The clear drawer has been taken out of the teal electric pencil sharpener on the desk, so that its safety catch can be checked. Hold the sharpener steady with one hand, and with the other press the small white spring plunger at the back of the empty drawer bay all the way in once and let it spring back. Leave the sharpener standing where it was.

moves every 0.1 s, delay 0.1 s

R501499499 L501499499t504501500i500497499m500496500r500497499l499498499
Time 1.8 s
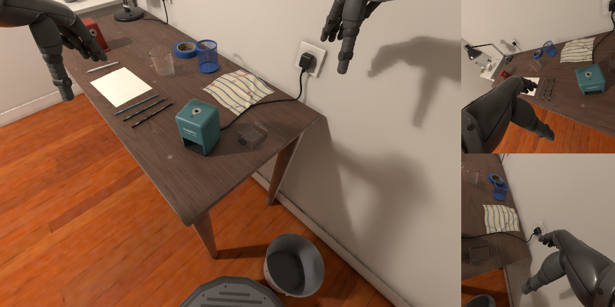C554 R548551348500600500505500600096t515488623i521606624m504606625r487607622l472604602e605540285 L435551332500600500495500400096t515512623i521394624m504394625r487393622l472396602e375542271

Lt517502499i501493497m500485496r498485494l497495497
Li502494497m500485495r497485494l496496497
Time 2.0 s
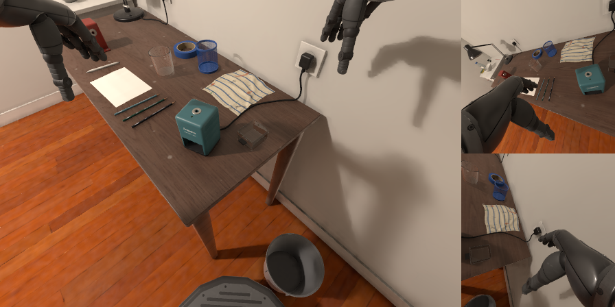C554 R548551348500600500505500600096t515488623i521606624m504606625r487607622l472604602e605540285 L435551332500600500495500400096t520513623i521392623m504389625r487389620l471394601e375542271

Lt516501498i503494497m501485494r497486493l495496497
Lt515501498i502494497m501485493r498486492l496496497
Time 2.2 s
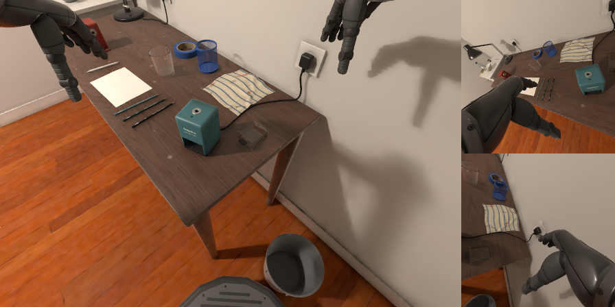C554 R548551348500600500505500600096t515488623i521606624m504606625r487607622l472604602e605540285 L435551332500600500495500400096t530514622i522391623m504380622r485379616l469392600e375542271

Lt513500497m500485492r498487491l497494495
Lt512500498i501494497m500487492r499487490l498494495
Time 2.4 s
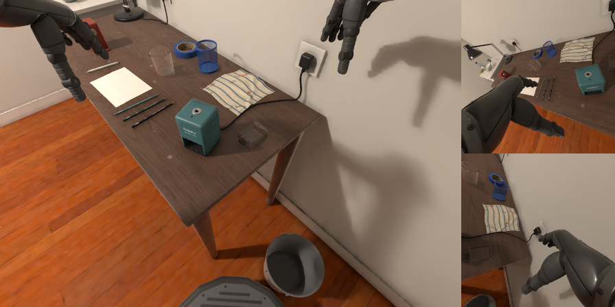C554 R548551348500600500505500600096t515488623i521606624m504606625r487607622l472604602e605540285 L435551332500600500495500400096t541515620i523389622m505368616r484369610l466388597e375542271

Lt513499497i501494497m500490494r499488489l498495495
Lt511499497i501494497r499491491l498494494
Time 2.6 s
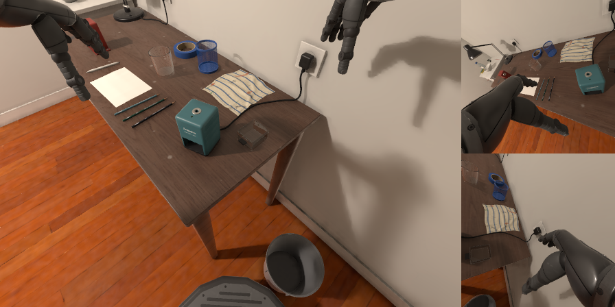C554 R548551348500600500505500600096t515488623i521606624m504606625r487607622l472604602e605540285 L435551332500600500495500400096t546514620i524389622m504363613r483364606l465385594e375542271

Lt514500495i500494497m500496498r499493494l498494494
Lt514499495i500494497m500496498l498494493
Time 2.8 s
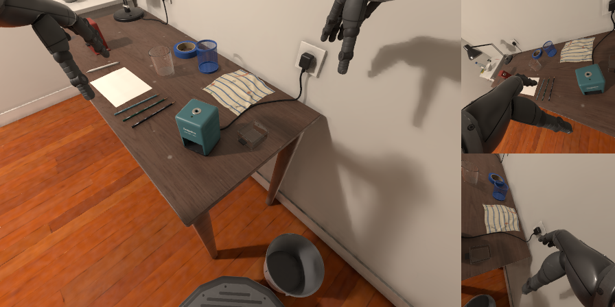C554 R548551348500600500505500600096t515488623i521606624m504606625r487607622l472604602e605540285 L435551332500600500495500400096t556513617i524386621m505358610r483356599l463381590e375542271

Lt512499495i500494497m500496498r500499499
Lt514498494i501494497m500496498l499498497
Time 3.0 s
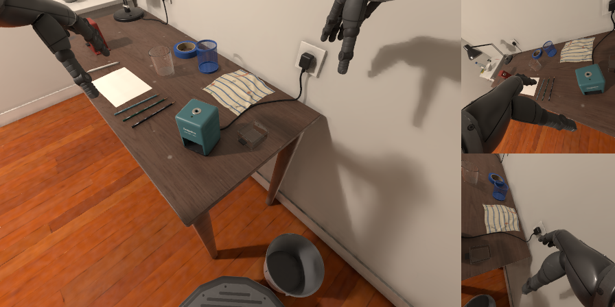C554 R548551348500600500505500600096t515488623i521606624m504606625r487607622l472604602e605540285 L435551332500600500495500400096t563513614i524383619m505356609r482355597l462378587e375542271

Lt514497492i501494496m500496497r500499499
Lt513498493i501494496m500496497r500500499
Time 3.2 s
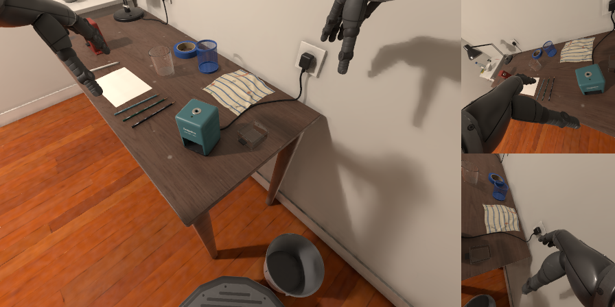C554 R548551348500600500505500600096t515488623i521606624m504606625r487607622l472604602e605540285 L435551332500600500495500400096t571512610i524380618m505354608r482356598l462377585e375542271

Lt512497492i500494496m500496496
L500498498m500497497
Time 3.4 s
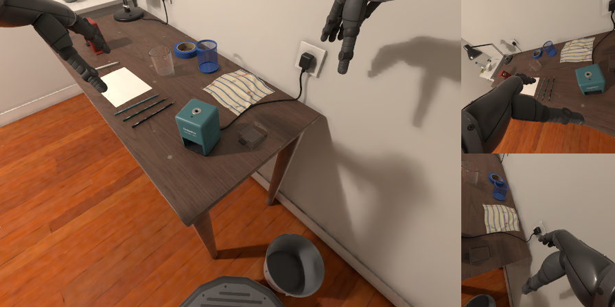C554 R548551348500600500505500600096t515488623i521606624m504606625r487607622l472604602e605540285 L435551332500600500495500400096t581510604i525378616m505351605r482356598l462377585e375542271

L500497498t510497493i500494496m500497498
Lt508498494i501494496
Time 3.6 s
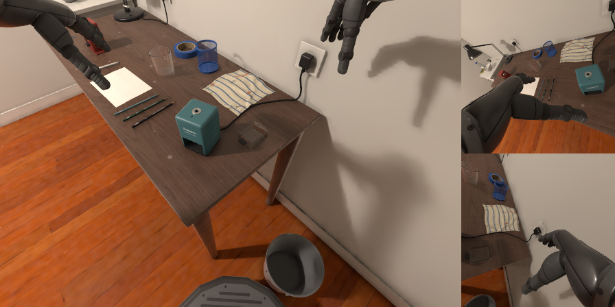C554 R548551348500600500505500600096t515488623i521606624m504606625r487607622l472604602e605540285 L435551332500600500495500400096t586508601i525375615m505349603r482356597l462377585e375542271

Lt508498494i501494496m500498499
L501499499t510496490i501495496m500499499
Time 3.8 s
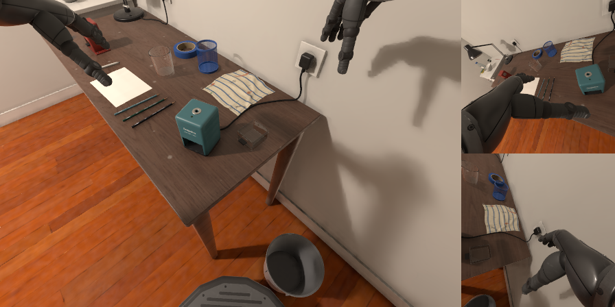C554 R548551348500600500505500600096t515488623i521606624m504606625r487607622l472604602e605540285 L435551332500600500495500400096t591507596i525371612m505347603r482356597l462377585e375541271

Lt511495489i500495495
R499499498 L501500499t510495489i500495495
